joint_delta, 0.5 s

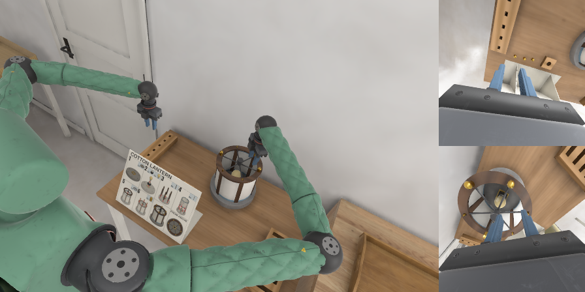R joints 81 53 -79 101 88 -94 91, 793 -311 1095, -3 4 -100, -70 -71 0, 38. L joints 95 51 -98 115 -90 85 67, 702 214 1082, 0 0 -100, 5 -100 0, 30. Torso joints 768. Base. Camera 2 -463 1981, 63 26 -73, 49 -86 11

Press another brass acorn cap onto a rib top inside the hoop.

R461468496581512530639500 L499500499500499499500500 T502 B500500500
